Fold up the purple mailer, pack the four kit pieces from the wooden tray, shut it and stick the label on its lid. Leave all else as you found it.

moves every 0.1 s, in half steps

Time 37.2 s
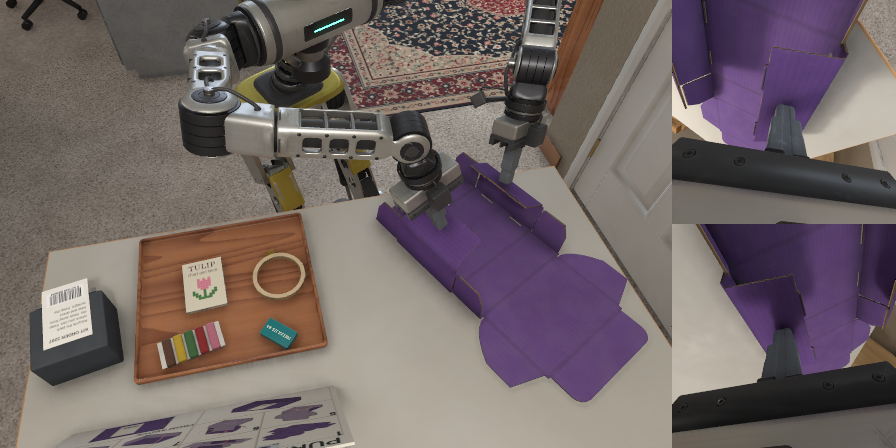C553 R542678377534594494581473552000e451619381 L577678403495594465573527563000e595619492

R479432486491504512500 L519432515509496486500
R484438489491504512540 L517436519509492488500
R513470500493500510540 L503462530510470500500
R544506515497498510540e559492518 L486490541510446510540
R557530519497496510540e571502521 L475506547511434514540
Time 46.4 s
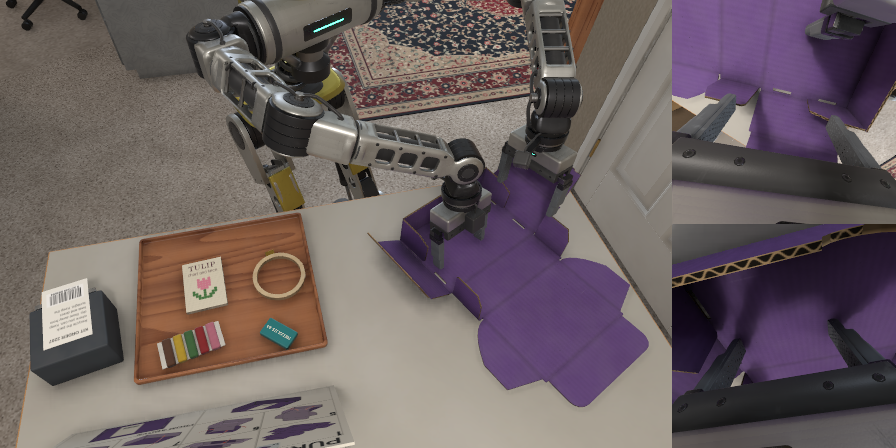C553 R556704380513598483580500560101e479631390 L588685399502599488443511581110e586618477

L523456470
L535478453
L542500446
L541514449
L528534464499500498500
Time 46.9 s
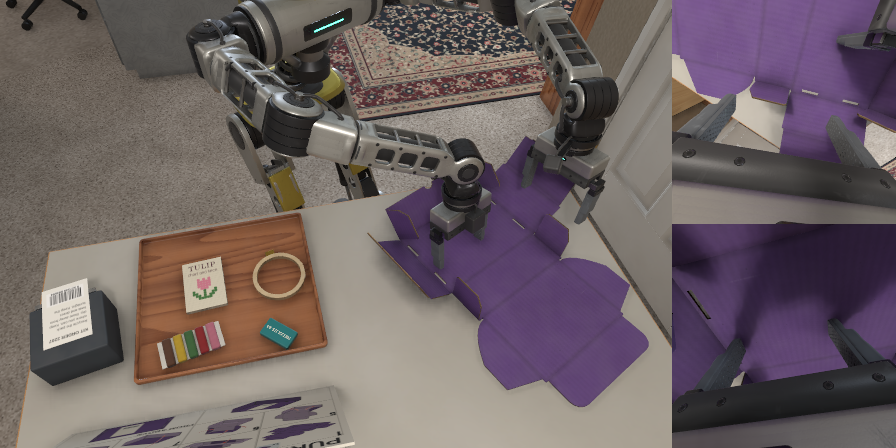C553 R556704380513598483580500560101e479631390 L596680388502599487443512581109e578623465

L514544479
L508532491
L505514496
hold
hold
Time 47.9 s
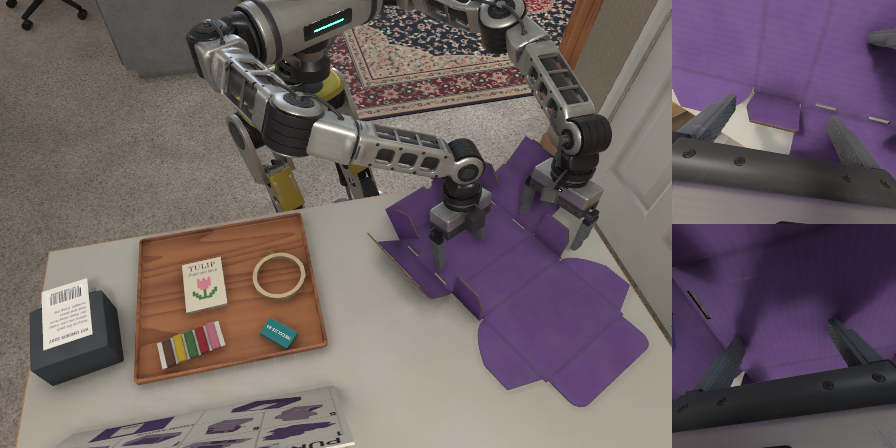C553 R556704380513598483580500560101e479631390 L598696386502599487443512581109e576634461

L496536505
L494504512499500498500
L489474516496500495500e530454533
L487460520
L483462523
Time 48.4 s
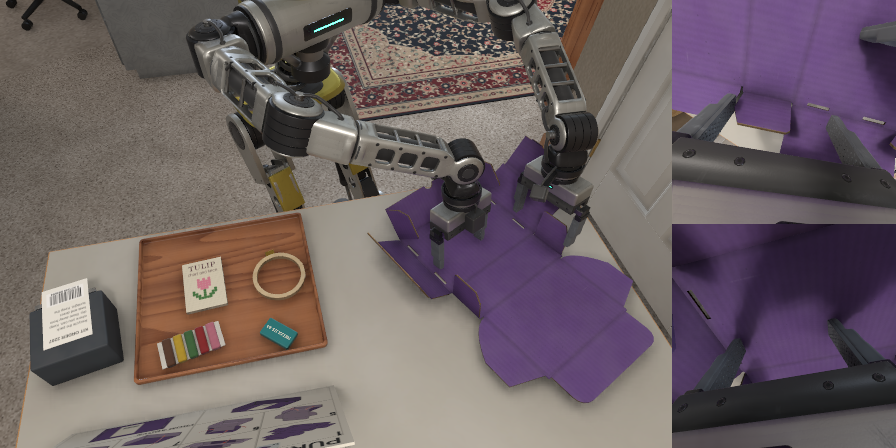C553 R556704380513598483580500560101e479631390 L596695389505599485443515581110e581628467

L479466529504500505500
L477470533510500510500
R498518501 L472476536517500512500
L469480539522500516500
L465488544527502519500
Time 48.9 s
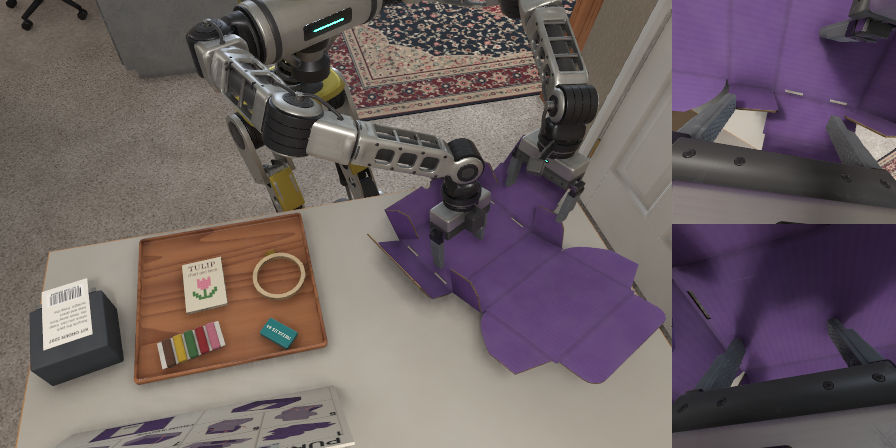C553 R555704380513598483579500561101e479631390 L590685397499600493442505581110e584621472

L464494545531502521500
L462502546531500521500
L465512544531500521500
L472520539523500517500
L477526530516502511500
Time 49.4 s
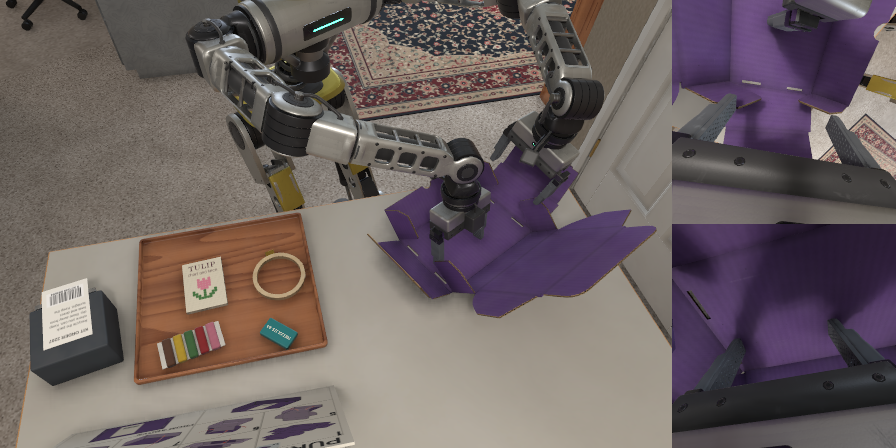C553 R555704380513598483579500561101e479631390 L582682407485598512443481580109e583621472

L479528529509502506500
L479528529505500504500
L482532529501500502500
L485532524497500500500e516492528
L492528516492500496500
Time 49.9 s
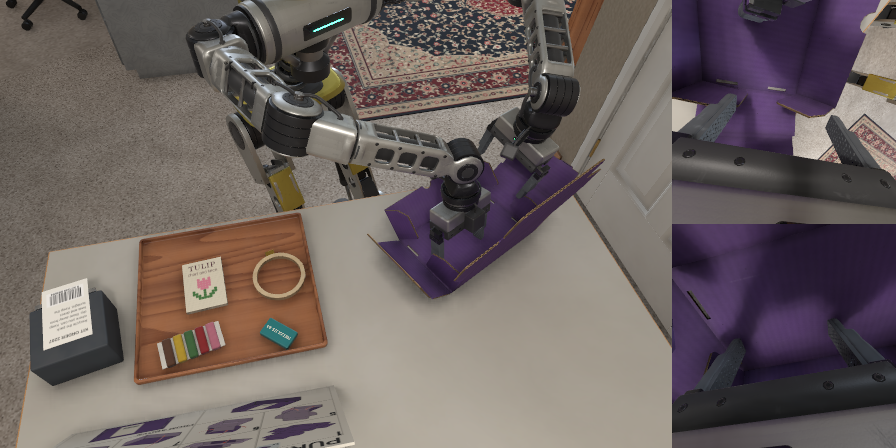C553 R555704380513598483579500561101e479631390 L577686414486598510443484580109e588618479

L498520504491500494500
L505510494492500493500
L510502487494500495500
L514500482495500496500
L517500477495500496500
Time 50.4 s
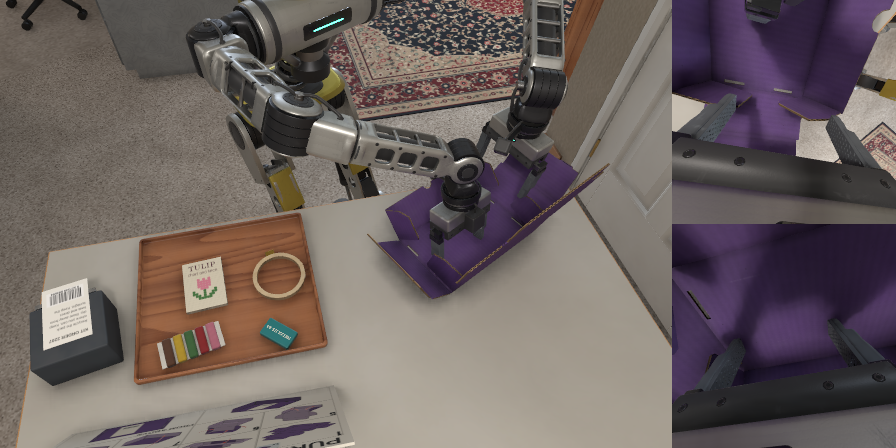C553 R555704380513598483579500561101e479631390 L578686413493600501442495581109e589616482

L518502474494500495500
L518504474494502495500
L514510482
L508516491501500502488
L504520495504500505500
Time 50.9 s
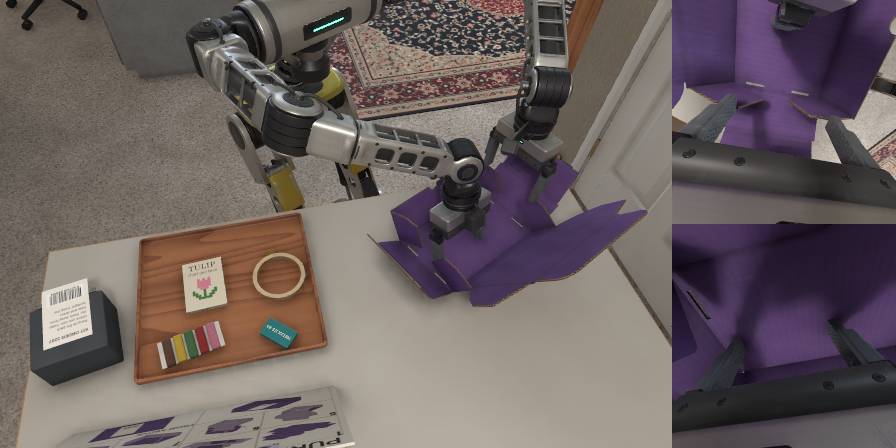C553 R555704380513598483579500561101e479631390 L581685408497600496442501582097e588616481

L502520496506500505488
L503524498
L505522496506500505488
L505526496
L504524495506500505488
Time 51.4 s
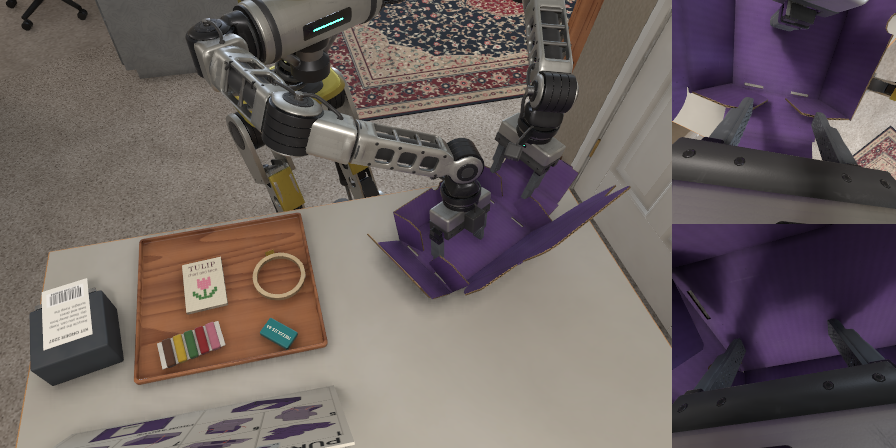C553 R555704380513598483579500561101e479631390 L582686408494600499442498581072e588618479

L505528496509502506500
L504526495508502504488
L504530495509500506500
L504530495508500507489
L506532495508500507500
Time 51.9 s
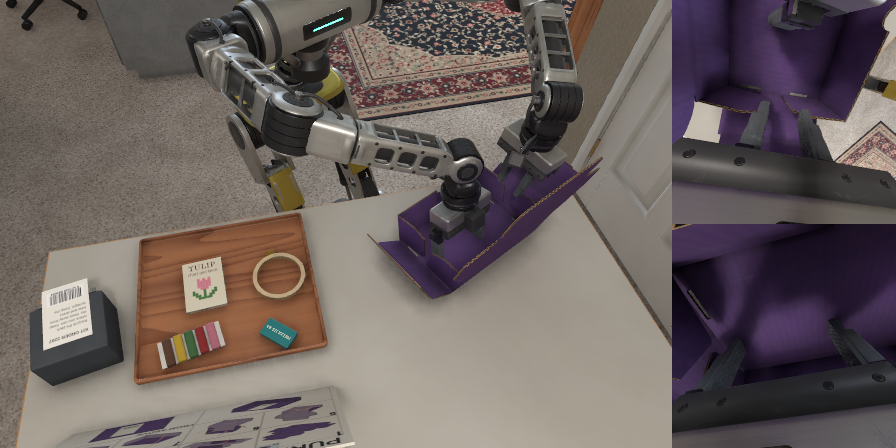C553 R555704380513598483579500561101e479631390 L582688407490599505442490581034e586621475

L505528496506500505488
L505528496507500502500
hold
L502520496501502502500
hold
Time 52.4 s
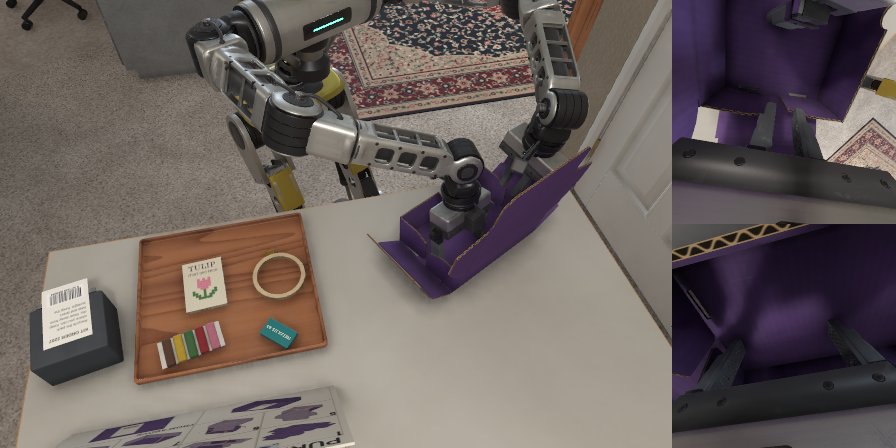C553 R555704380513598483579500561101e479631390 L582689407488599508442486581021e585623473

L503520498
hold
L503520498502500499491
L503520498505500504500
L502516499509498506500
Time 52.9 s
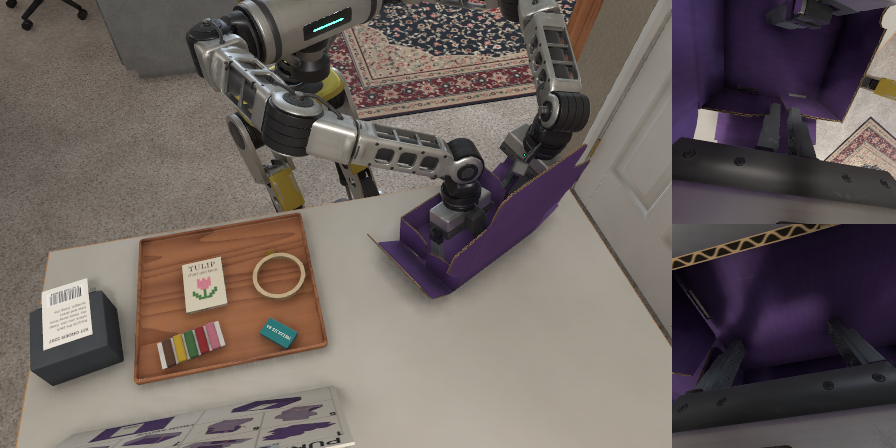C553 R555704380513598483579500561101e479631390 L582690407486598510443483580011e585623472

L502516499510498507500
L502516499510498507500
L502516499506498505500
hold
hold
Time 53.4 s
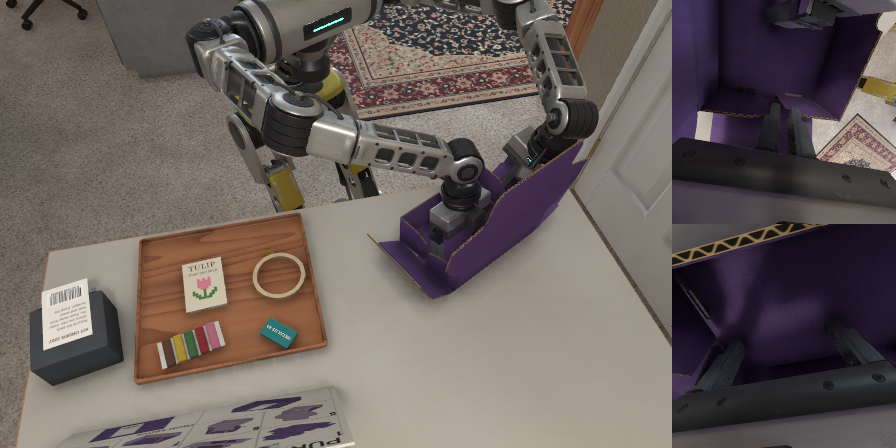C553 R555704380513598483579500561101e479631390 L582690408482597516442476578011e582626469

R496476501492502493500
R493434500483502488465
R494402499477502483500e462420496
R493400500477502483500
R486402495479500483500
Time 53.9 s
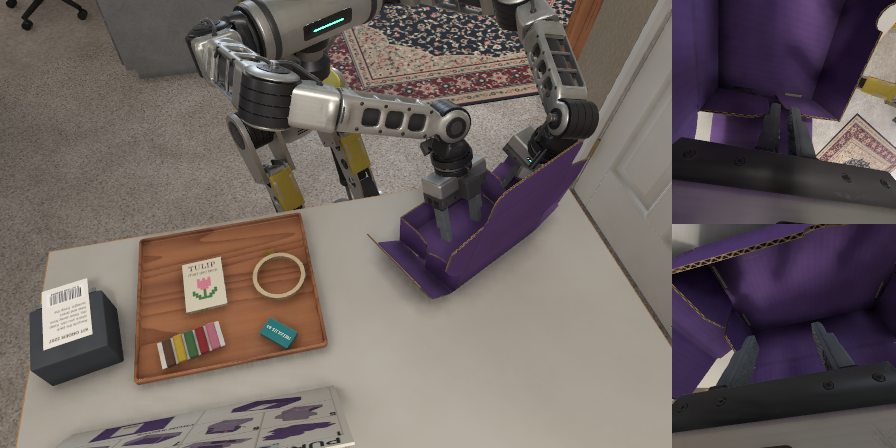C553 R553684380525591466580500560066e472617389 L582690407481597516442476578011e582626469

R479408486481500485500
R460432467483502488500
R441460449488502491500
R430482438494500495500
R426494436
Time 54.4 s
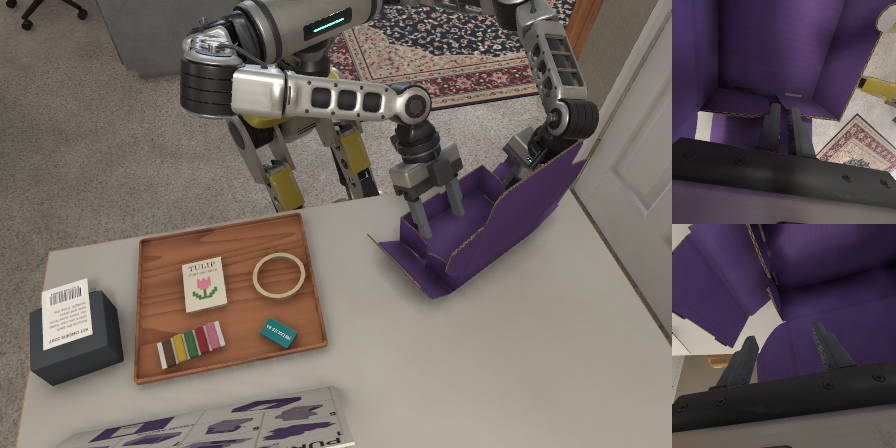C553 R539671369533584456580499560066e454608386 L582690407482597516442476578011e582626469

R425500434e419504486
R425500434e423506491
R426502436e425510494
R426502436
R430508438
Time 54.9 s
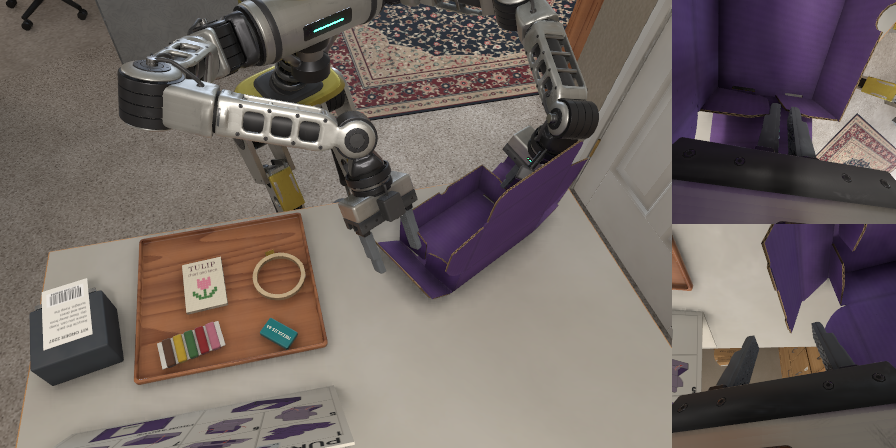C553 R519670352533584456580499560066e432610383 L582690407481597516442476578011e582626469

R436520443
R458544461
R481560482
R503542500
R514512509
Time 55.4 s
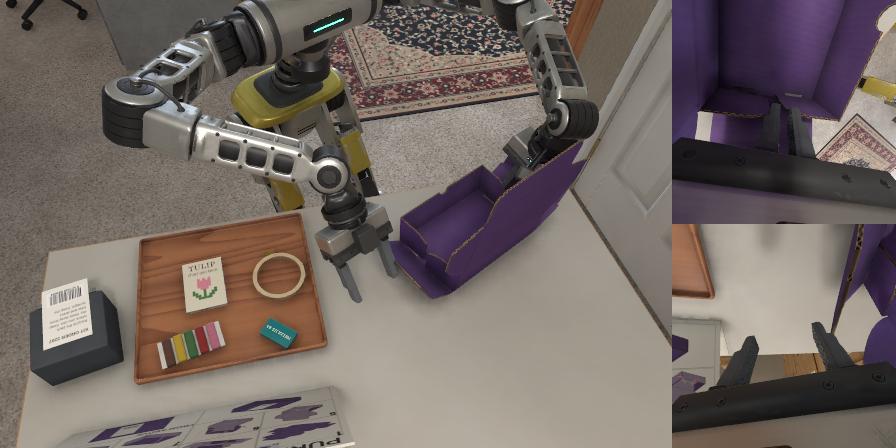C553 R512680346533584456580499560066e424617382 L582690407482597516442476578011e582626469

R522496513
R525494516
R534486525
R544476532e541474504
R552474536
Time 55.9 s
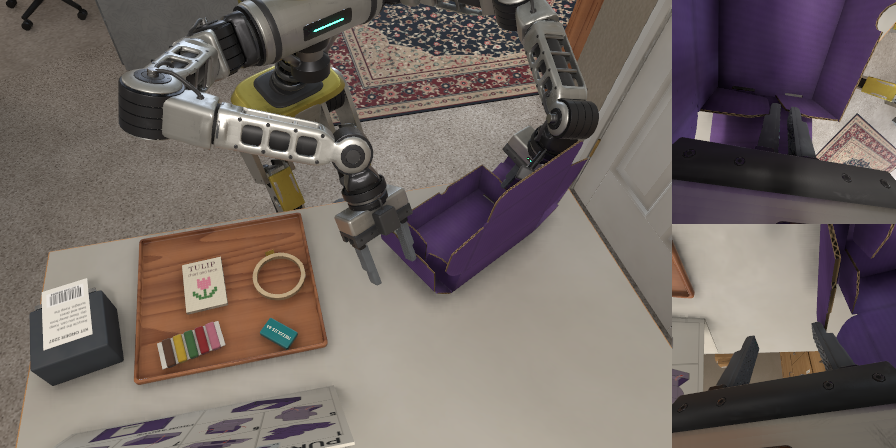C553 R521675353533584456580500560066e431613382 L582690407482597516442476578011e582626469

R553478537
R555488536
R556498538
R556506540
R555512539
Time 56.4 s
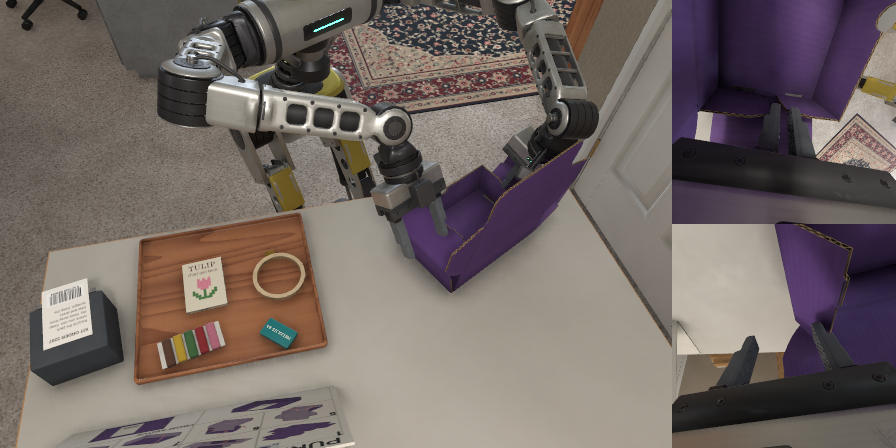C553 R535673363533584456580500560066e446610384 L582690407482597516442476578011e582626469

R552524536 L503514498
R544540532 L502512499
R533554523 L502510499
R521564514 L502508499
R513564508e527524499
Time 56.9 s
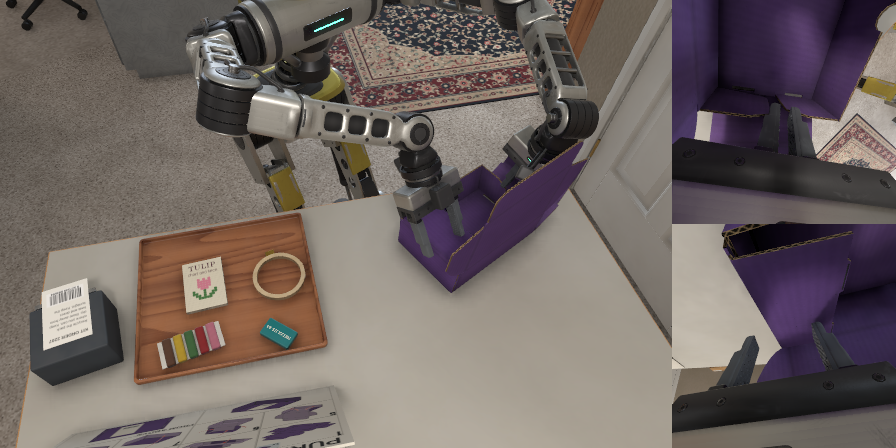C553 R544686370533584456580500560065e458614384 L582690408482597516442476578011e582626469

R509560506501500502481 L502506499
R504554502
R495550496500500500488
R492542493
R492536493501500502492
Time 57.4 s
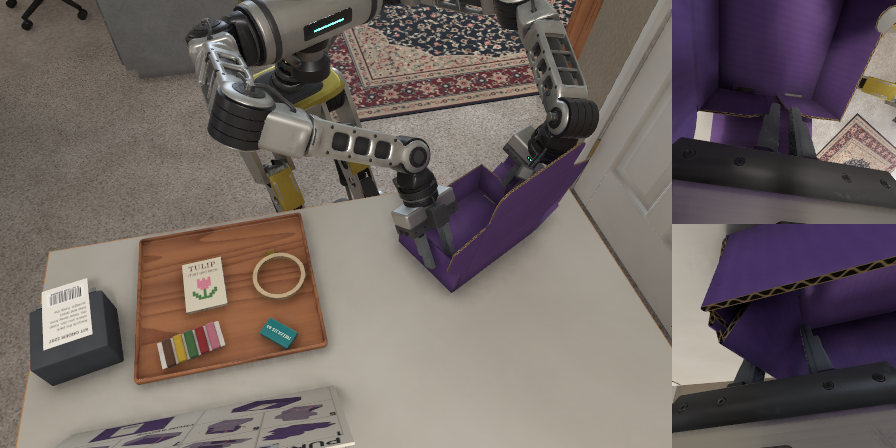C553 R544698370533584456580500560033e462620384 L582690407482597516442477578011e583625469

R492522493
R491518492501500502490
R490510490498500501491
R491506492500500500490
R490504490
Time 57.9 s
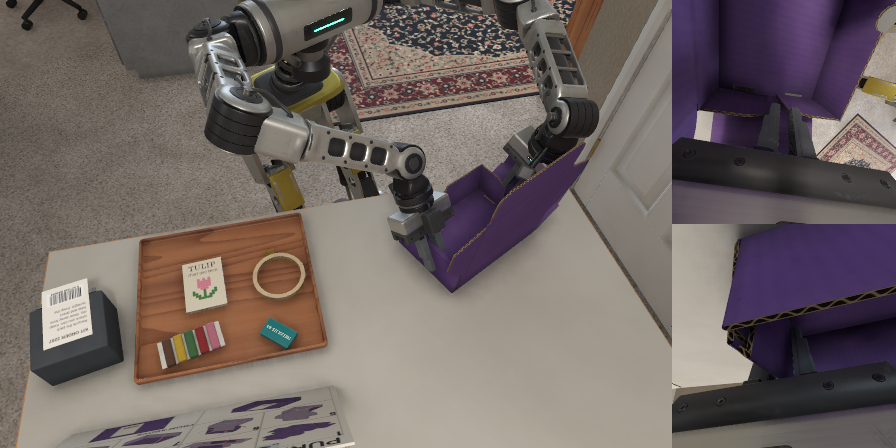C553 R542700369533584457580499560016e460622383 L582690407482597515442477578012e583625469

R492502493501500502491
R494502495500500503492
R498500497498500501494
R498500497498500501495
hold
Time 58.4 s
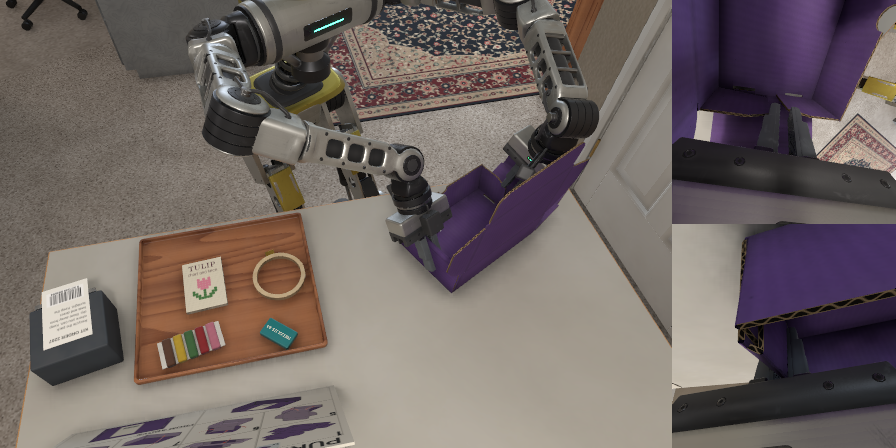C553 R541700368533584457580500560009e460622383 L582690407482597516442477578012e583625469

hold
hold
hold
hold
hold
